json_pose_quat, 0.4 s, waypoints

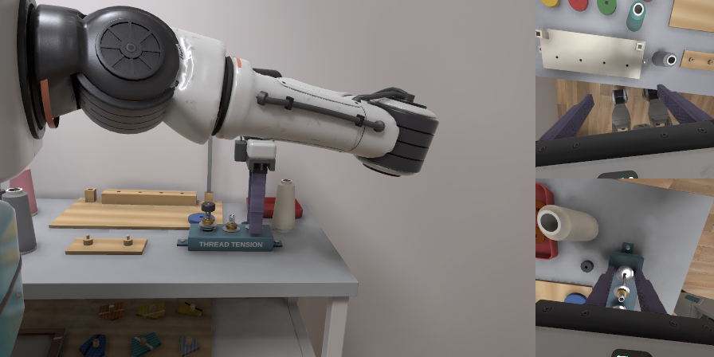R 335 -485 47, 0 0 -100, -96 27 0, 43. L 369 53 208, 0 0 -100, 0 -100 0, 128. Base. Camera -343 -218 316, 89 -38 -24, -38 -92 6
{"right": {"position": [0.335, -0.485, 0.047], "rotation": [0.000, -0.606, 0.796, 0.002], "gripper": 0.043}, "left": {"position": [0.369, 0.053, 0.208], "rotation": [0.000, 1.000, 0.000, 0.000], "gripper": 0.128}, "base": [0.000, 0.000, 0.000]}

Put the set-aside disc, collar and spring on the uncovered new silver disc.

{"right": {"position": [0.338, -0.476, 0.046]}}
